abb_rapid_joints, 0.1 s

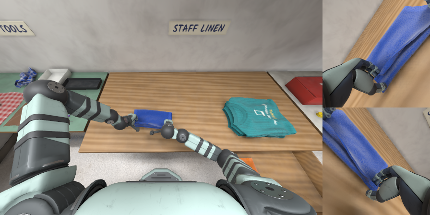R joints 27 21 118 109 11 91 -98, 432 -33 832, -2 0 -100, 99 -16 -2, 27, tips 12 20 105, 17 59 105, 3 59 105, -11 60 102. L joints 105 26 23 112 11 37 -33, 474 183 830, -2 0 -100, -99 16 2, 28, tips 12 -20 104, 18 -60 105, 3 -60 105, -11 -60 102. Torso joints 795. Base. Head 0 55. Camera 127 1 1517, 57 0 -82, 0 -100 0
T_ROB_R: MoveAbsJ [27.0,21.4,118.3,109.5,10.6,91.2,-98.3], vmax, fine, tool0;
T_ROB_R: g_MoveTo 26.9;
T_ROB_R: Set_thumb [12.3,19.7,104.6];
T_ROB_R: Set_index [17.5,59.0,105.2];
T_ROB_R: Set_middle [3.2,59.3,105.4];
T_ROB_R: Set_ring [-11.0,59.9,102.2];
T_ROB_L: MoveAbsJ [105.4,26.4,23.0,111.5,10.6,36.9,-32.7], vmax, fine, tool0;
T_ROB_L: g_MoveTo 27.5;
T_ROB_L: Set_thumb [12.2,-19.7,104.4];
T_ROB_L: Set_index [18.1,-59.8,105.4];
T_ROB_L: Set_middle [3.1,-59.9,105.2];
T_ROB_L: Set_ring [-10.7,-59.9,102.3];
Set_torso [794.6];
Set_base [0.0,0.0,0.0];
Set_head [0.0,55.0];

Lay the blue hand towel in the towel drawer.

T_ROB_R: MoveAbsJ [25.3,21.1,119.2,110.9,10.6,92.3,-99.0], vmax, fine, tool0;
T_ROB_R: g_MoveTo 29.1;
T_ROB_R: Set_thumb [12.4,18.5,104.6];
T_ROB_R: Set_index [17.4,60.1,105.4];
T_ROB_R: Set_middle [3.3,60.3,105.4];
T_ROB_R: Set_ring [-10.9,60.9,102.2];
T_ROB_L: MoveAbsJ [106.2,26.5,22.8,113.4,12.0,37.2,-31.7], vmax, fine, tool0;
T_ROB_L: g_MoveTo 29.4;
T_ROB_L: Set_thumb [12.3,-18.3,104.4];
T_ROB_L: Set_index [17.1,-60.5,105.4];
T_ROB_L: Set_middle [3.1,-59.8,105.1];
T_ROB_L: Set_ring [-10.7,-60.9,102.3];
Set_head [0.0,54.9];
